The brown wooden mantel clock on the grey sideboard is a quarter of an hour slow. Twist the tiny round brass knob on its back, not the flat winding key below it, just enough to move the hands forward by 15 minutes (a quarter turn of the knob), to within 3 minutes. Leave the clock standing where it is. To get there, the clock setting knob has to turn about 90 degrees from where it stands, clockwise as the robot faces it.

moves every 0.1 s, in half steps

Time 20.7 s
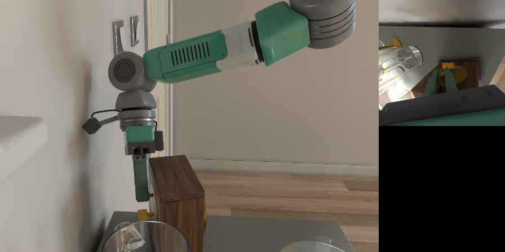C520 R479589385509590458479543588015e554505400

R501498502500500500514
hold
hold
R499488504
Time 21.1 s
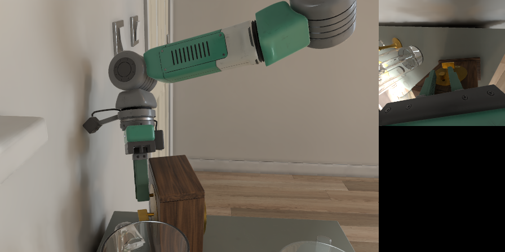C520 R479588386509590458479543588029e554505400

R497468516
R491444526
R488424535500500500532
R493410538e496476482
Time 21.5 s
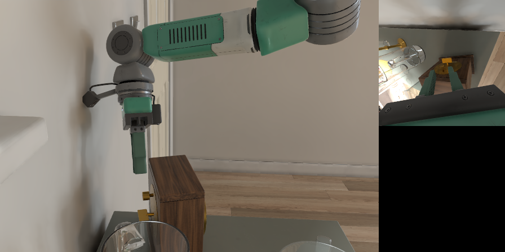C520 R477575392509590458479543588042e554503398

R505402541501500497540e500474479
R532408534501500497540e521484474
R564424522500500500539e550496467
R592452506e578504467
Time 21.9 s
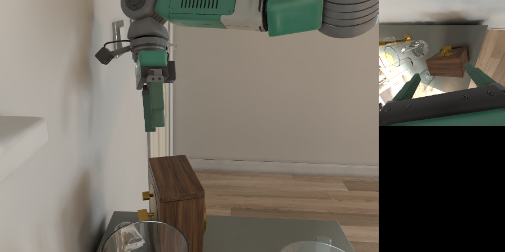C520 R486557398508590458479543588109e560499392

R605476494e588492459
R606496485e583468450
R599506481e576458450
R583508484e567470468
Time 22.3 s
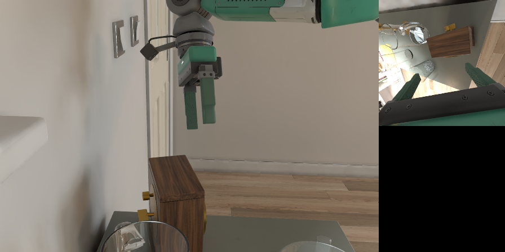C520 R507556395508590457479543588109e577495383

R567508487
R541508491
R517504495
hold
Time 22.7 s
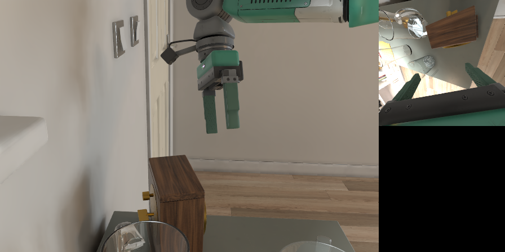C520 R514557394509590458479543588109e586493381

R500500500
hold
hold
hold
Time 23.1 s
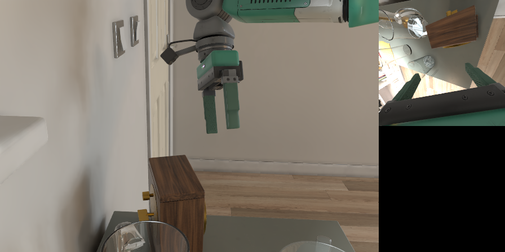C520 R514557394509590458479543588109e586493381

hold
hold
hold
hold
